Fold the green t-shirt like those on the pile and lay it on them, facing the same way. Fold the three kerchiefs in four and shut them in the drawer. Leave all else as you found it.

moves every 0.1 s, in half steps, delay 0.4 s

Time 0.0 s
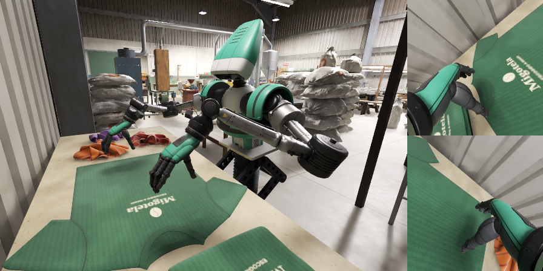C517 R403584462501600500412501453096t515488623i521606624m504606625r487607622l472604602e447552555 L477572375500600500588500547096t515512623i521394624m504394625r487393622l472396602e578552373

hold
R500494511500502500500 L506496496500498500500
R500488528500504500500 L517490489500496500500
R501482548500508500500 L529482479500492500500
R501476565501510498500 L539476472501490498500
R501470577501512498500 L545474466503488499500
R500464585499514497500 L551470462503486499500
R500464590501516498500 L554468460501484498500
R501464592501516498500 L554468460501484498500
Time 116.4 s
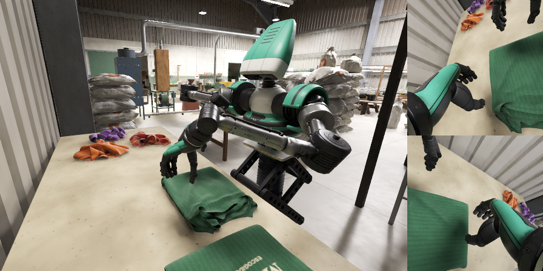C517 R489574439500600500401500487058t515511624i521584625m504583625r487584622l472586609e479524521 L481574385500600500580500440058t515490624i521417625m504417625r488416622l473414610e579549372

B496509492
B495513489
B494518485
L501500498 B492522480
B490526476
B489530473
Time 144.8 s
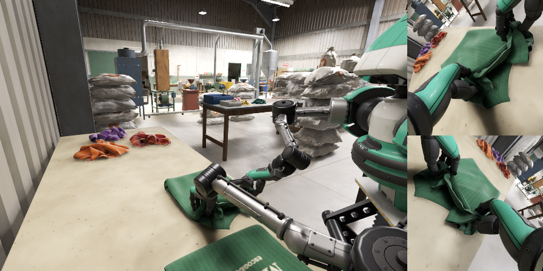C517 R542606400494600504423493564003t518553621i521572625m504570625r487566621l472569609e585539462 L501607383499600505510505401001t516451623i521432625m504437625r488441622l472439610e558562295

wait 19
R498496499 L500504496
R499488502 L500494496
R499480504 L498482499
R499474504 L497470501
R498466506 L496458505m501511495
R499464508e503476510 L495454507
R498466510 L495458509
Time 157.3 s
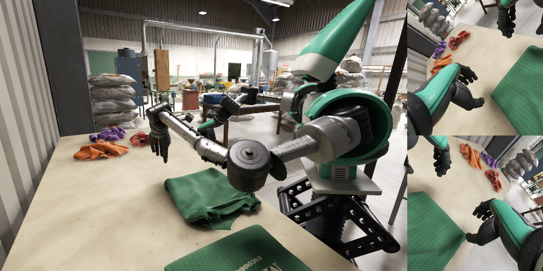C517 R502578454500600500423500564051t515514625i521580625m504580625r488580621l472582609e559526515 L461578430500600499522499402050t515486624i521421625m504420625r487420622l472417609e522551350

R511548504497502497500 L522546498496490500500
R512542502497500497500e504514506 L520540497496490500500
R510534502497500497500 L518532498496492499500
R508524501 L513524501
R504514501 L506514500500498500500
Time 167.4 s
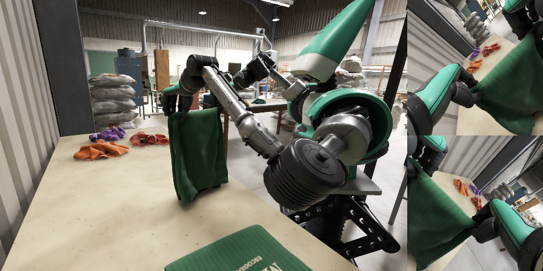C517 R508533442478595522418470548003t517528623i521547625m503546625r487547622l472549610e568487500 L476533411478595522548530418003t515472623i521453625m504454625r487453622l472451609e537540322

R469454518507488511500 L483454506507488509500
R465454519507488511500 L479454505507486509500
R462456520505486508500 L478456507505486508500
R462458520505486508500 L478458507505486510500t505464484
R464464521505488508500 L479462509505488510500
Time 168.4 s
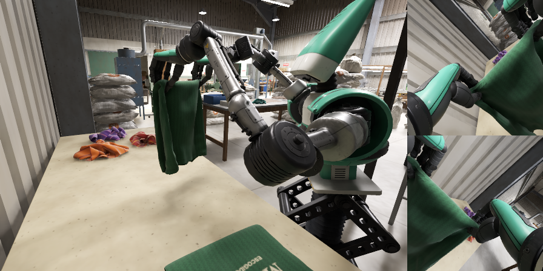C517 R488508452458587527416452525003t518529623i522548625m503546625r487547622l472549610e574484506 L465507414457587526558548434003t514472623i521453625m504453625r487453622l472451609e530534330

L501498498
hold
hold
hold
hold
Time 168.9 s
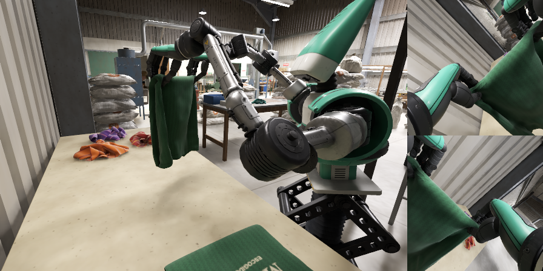C517 R484505454454585527417449520003t518529623i522548625m503546625r487547622l472549610e574485508 L462504415454585526559552438003t514472623i521453625m504453625r487453622l472451609e528533332

R502498501
hold
hold
hold
hold
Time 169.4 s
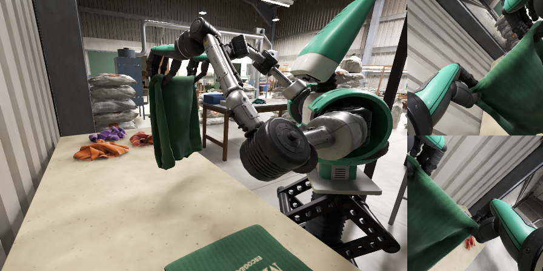C517 R484505454454585526417449520003t518529623i522548625m503546625r487547622l472549610e574485508 L462504415454585526559552438003t514472623i521453625m504453625r487453622l472451609e528533332

hold
hold
hold
hold
hold
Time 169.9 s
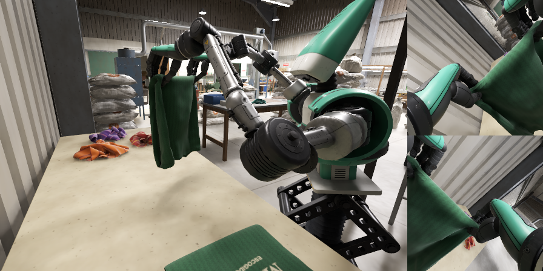C517 R484505454454585526417449520003t518529623i522548625m503546625r487547622l472549610e574485508 L462504415454585526559552438003t514472623i521453625m504453625r487453622l472451609e528533332

hold
hold
hold
hold
R496498509500494500500 L502498505500496500500
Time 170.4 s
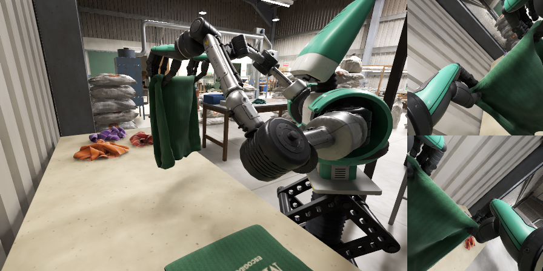C517 R484505454454585526417449520003t518529623i522548625m503546625r487547622l472549610e574485508 L462504415454585526559552438003t514472623i521453625m504453625r487453622l472451609e528533332

R492500521500490500500 L506498513500490500500
R488500532500484500500 L509498521500484500500
R483500539500480500500 L512498526500480500500
R479498545499478502500 L514500531500478500500
R478498547501476503500 L513500533499476502500
R477500549501474503500 L514498535499474502500
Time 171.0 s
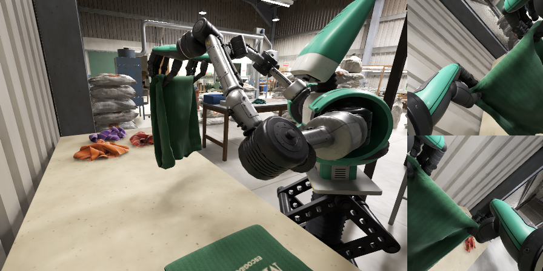C517 R483505456453585524416449516003t518529623i522548625m503546625r487547622l472549610e575486511 L463504417452585524562552441003t514472623i521453625m504453625r487453622l472451609e528533333

R478498547500472500500 L514498535499474502500
R478498547500472500500 L516498538499474502500e483474545
R478500547499474502500 L516500538500474500500
R479498545499474502500 L517498539500474500500
R479500545499474502500 L517500541499474502500
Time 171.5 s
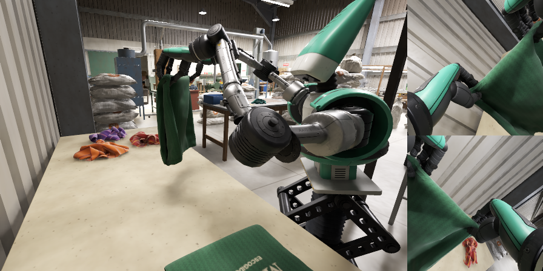C517 R476505469448584512415448495003t518529623i522548625m503546625r487547622l472549610e580495526 L467504426447584512574552458003t514472623i521453625m504453625r487453622l472451609e522529343

R479498545499474502500 L516498542499474502500
R479500545499474502500 L518500543499474502500
R479498543499474502500 L517500545499474502500
R480500542499474502500 L517500545499474502500
R479500543499474504500 L518500548497476501500
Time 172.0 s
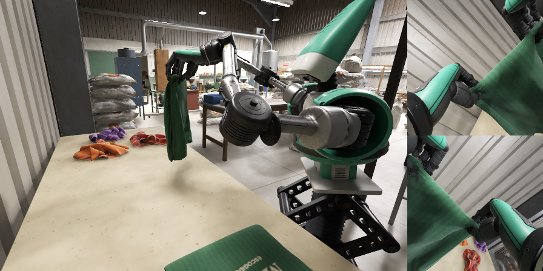C517 R470505480446584499419448475003t519529623i522548625m503546625r487547622l472549610e583503533 L471504436445584499582553477003t513472623i521453625m504453625r487453622l472451609e518522358

R478500541499474504500 L519502550497476501500e508474576
R480502542499474502500 L519504552499474502500e515464574
R481502538499474502500e485520494 L519502552499474502500e527434559
R483500534501476503500e473514481 L518500548499478502500e537420550
R487498529501478503500 L519498541501480503500e539432549
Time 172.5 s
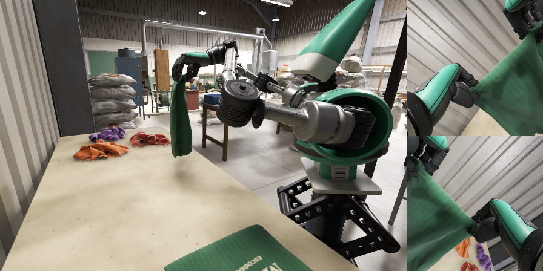C517 R465505490446583487427446458003t519529623i522548625m503546625r487547622l472549610e582509535 L475505447446583486584554495003t513471623i521453625m504453625r487453622l472451609e518517374

R487506523500482500500 L515502534500484500500e534458547
R489500517499488502500 L510498525500488500500e529468537
R495500509 L506500513500494500500
R499498502502498501500 L503498503
R503496499
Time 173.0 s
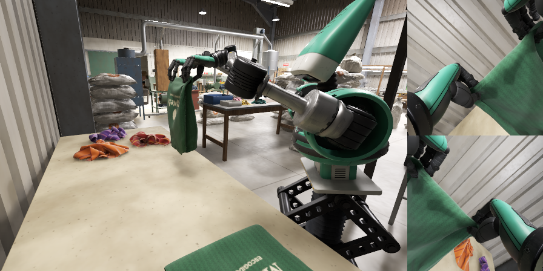C517 R461506499449582474439445443003t520529623i522548625m503545625r487547622l472549610e574515531 L480505460448582474582556513003t513471623i521453625m504453625r487453622l472451609e526502391

hold
hold
hold
hold
R502498501
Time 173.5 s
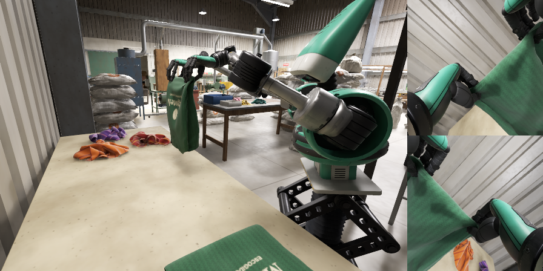C517 R459506501450582473442444441003t520529623i522548625m503545625r487547622l472549610e571515528 L481505462450582472581556516003t513471623i521453625m504453625r487453622l472451609e529498396

hold
hold
hold
hold
hold
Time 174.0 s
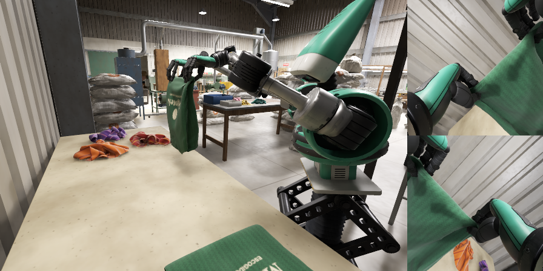C517 R459506501450582473442444441003t520529623i522548625m503545625r487547622l472549610e571515528 L481505462450582472581556516003t513471623i521453625m504453625r487453622l472451609e529498396

hold
B500500502
B500500507
B501501514
B502501521
B502501528
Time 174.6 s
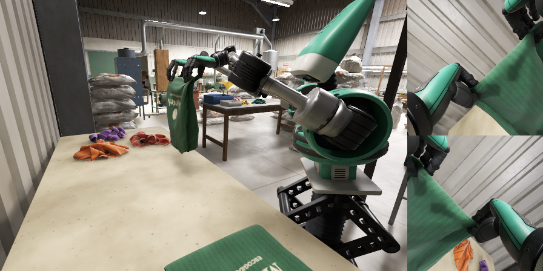C517 R459506501450582473442444441003t520529623i522548625m503545625r487547622l472549610e571515528 L480505462450582472581556516003t513471623i521453625m504453625r487453622l472451609e529498396

B502502535
B502502541
B502502546
B503503552
B503503558
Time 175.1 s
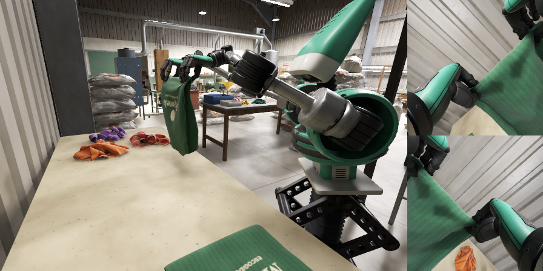C517 R452506486452582468447444436003t520529623i522548625m503545625r487547622l472549610e561515523 L476506449452582468580556524003t513471623i521453624m504453625r487453622l472451609e531498387

B503503563
B503503567
B504504571
B504504575
B504504577
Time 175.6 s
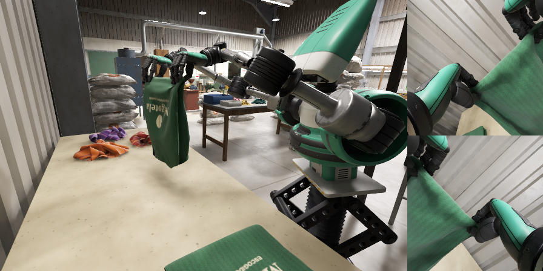C517 R440506450460582459462444426002t520529623i521548625m503545625r487547622l472549610e539515508 L472506418460582459573556539003t512471623i521453624m504453625r487453622l472451609e538498369

R501498498 B504504580
B505504582
B505504583
B504504584
B504504585
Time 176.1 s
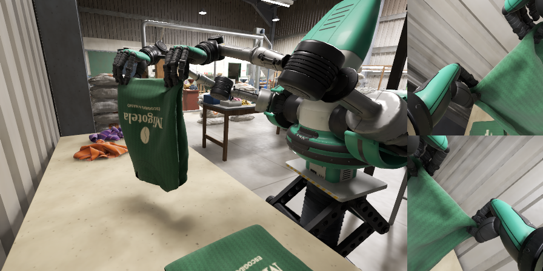C517 R437506397473582449484444418002t521529623i521548625m503545625r487547622l472549610e515515481 L476506375473582449559556558003t512471623i521453624m504453626r487452622l472451609e553498347

B504504584
B504505583
B504505581
B505504579
B504503577
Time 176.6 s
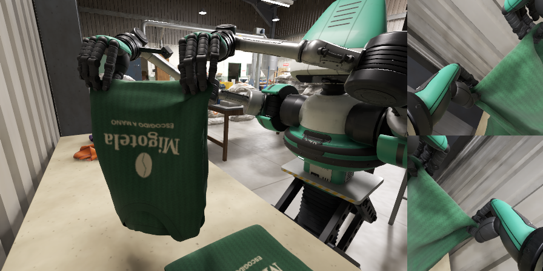C517 R451506339490582444511444417002t521529623i521548625m503545625r487547622l472549610e499515444 L495506331490582443538556574003t512471623i521453624m504453626r487452622l472451609e577498329

B504503574
B504504570
B504504566
B503503561
Rt498534485 B503503556
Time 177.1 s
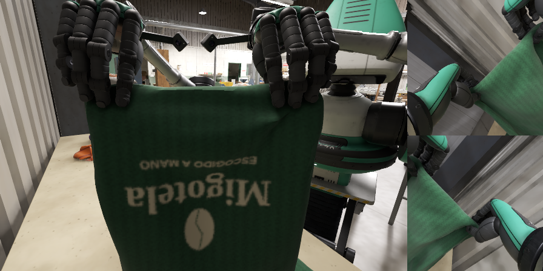C517 R476506295506582443532445423002t522529623i521548625m503545625r487547622l472549610e495515413 L520506300506582443516556581003t512471623i521453624m504453626r487452622l472451609e598498320

B503503551
B502502545
Rm502492495 B502501539
B502501533
B501501526
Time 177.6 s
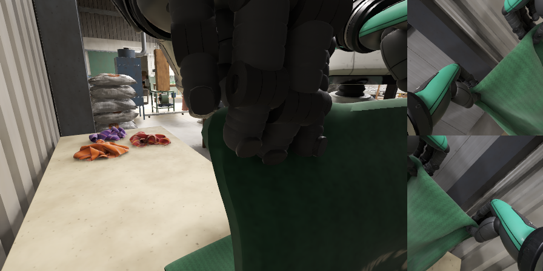C517 R510506263520582446550445434002t523530623i521548625m503544624r487547622l472549610e499515377 L552505278520582446496556583003t511471623i521453624m504453626r487452622l472451609e624498317

B501501520
B501501513
hold
hold
hold
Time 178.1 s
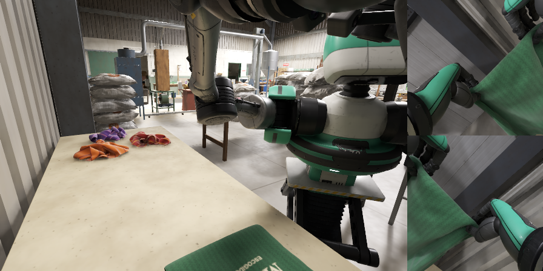C517 R528506251526582449558445440002t523530623i521548625m505545624r487547622l472549610e504515363 L568506271526582449486556582003t511471623i521453624m504453626r487452622l472451609e635498318

hold
hold
hold
hold
hold
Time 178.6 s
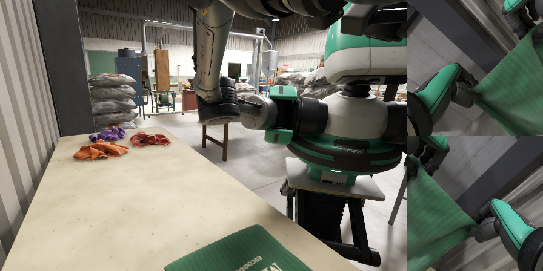C517 R530506250526582449558444441002t523530623i521548625m505545624r487547622l472549610e504515362 L569505270527582449485556582003t511471623i521453624m504453626r487452622l472451609e636498318

hold
hold
hold
hold
hold
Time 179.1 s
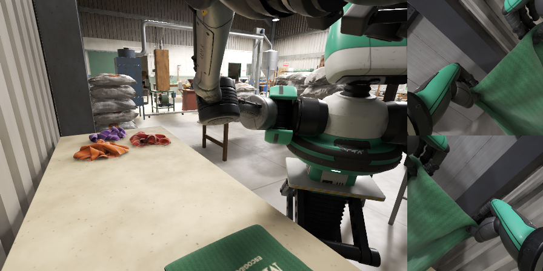C517 R530506250526582449558444441002t523530623i521548625m505545624r487547622l472549610e504515362 L569505270527582449485556582003t511471623i521453624m504453626r487452622l472451609e636498318

hold
hold
hold
hold
hold
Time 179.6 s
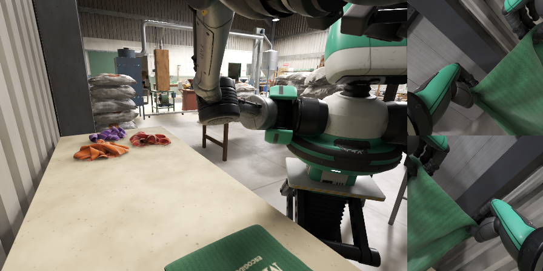C517 R530506250526582449558444441002t523530623i521548625m505545624r487547622l472549610e504515362 L569505270527582449485556582003t511471623i521453624m504453626r487452622l472451609e636498318

hold
hold
hold
hold
hold
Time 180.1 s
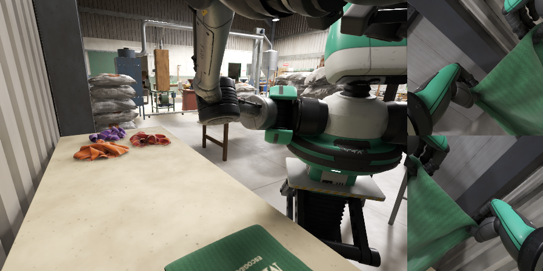C517 R530506250526582449558444441002t523530623i521548625m505545624r487547622l472549610e504515362 L569505270527582449485556582003t511471623i521453624m504453626r487452622l472451609e636498318

hold
R501500503 L501500503
R500506504 L500506506
R499516508502500501500 L498516510502500501500e504496501
R499524515 L499524515e505490504
R497530518502498501500 L497528518503498503500e504488506
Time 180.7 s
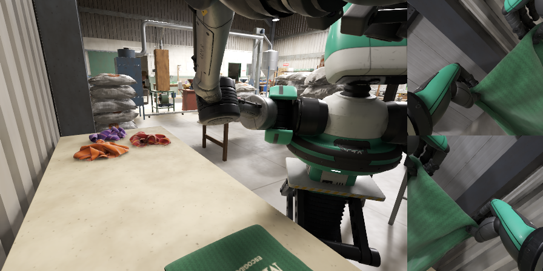C517 R530506250526582449558444441002t523530623i521548625m505545624r487547622l472549610e504515362 L569506270527582449485556582003t511471623i521453624m504453626r487452622l472451609e636498318

R496534522504498501500 L495532524e498490506
R493534525504498501500 L492532527504498501500e495492507
R490536526506500502500 L489534528506498502500e491494507
R486534527506500502500 L485534528507500503500i497520489e491496507
R485532528507500505500 L484530530507500503500e488496508
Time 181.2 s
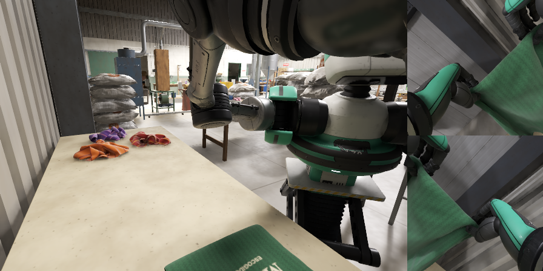C517 R529513254526583451559446440002t523530623i521548625m505545624r487547622l472549610e499519367 L568513274526583451484554582003t511471623i521453624m504453626r487452622l472451609e637496319

R484532530507500505500 L484530530507500505500e486498508
R484528530507498503500 L483528532507500505500e486498508
R483528532507498503500 L483528532507500503500e487502506
R483528532507500503500 L483528532507500503500e485502507
R483530532507500505500 L483530532507500503500e485502507
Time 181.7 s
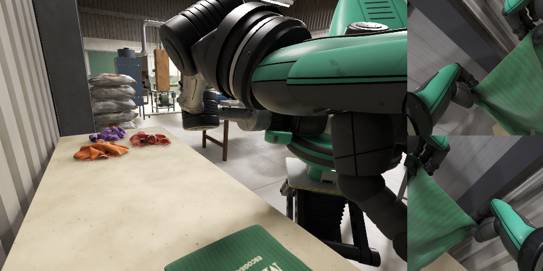C517 R525523262523586455560451437002t523530623i521548625m505544624r487547622l472549610e493523374 L564522282524586455482549585003t511471623i521454624m504453626r487452622l472451609e634495321

R483530532507500505500 L483530532507500505500e485502507
R484530530507500503500 L484530530507500505500e483506504
R484532530509500504500 L484530530507500503500e481510504
R484530530509500504500 L484530530509500504500e483508504
R484530530509500505500 L484530530509500505500
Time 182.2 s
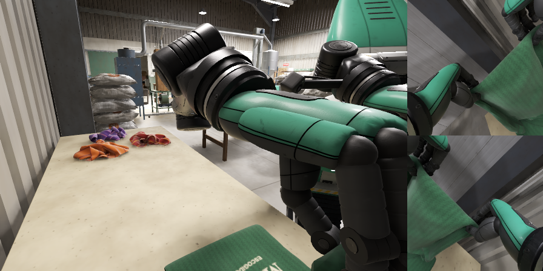C517 R521531270520589460562457435002t523530623i521548625m505544624r487547622l472549610e489526382 L560531291521590461481543588003t511472623i521454624m504453626r487452622l472451609e630495323

R484528530507498505500 L486530531509500505500
R484530530507498503500 L486530531509500504500
R484530530509500504500 L484530530507500503500
R484530530509500505500 L483530532507500505500
R484530530507500505500 L484528530509500505500
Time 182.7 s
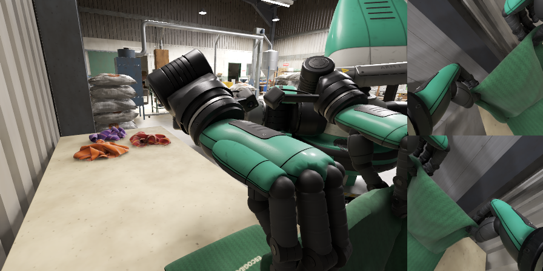C517 R516540279517593467564464432002t523529623i521548625m505544624r487547622l472549610e486528389 L555539300517593467479536591003t511472623i521454624m504453626r487452622l472451609e626499323

R486528527507500503500 L486526527509500504500
R486524525507500503500 L488524525507500503500e488510504
R490520520507500503500 L490520520506500502500e490506505
R492514514 L492514514503500503500
R497506507 L496506509
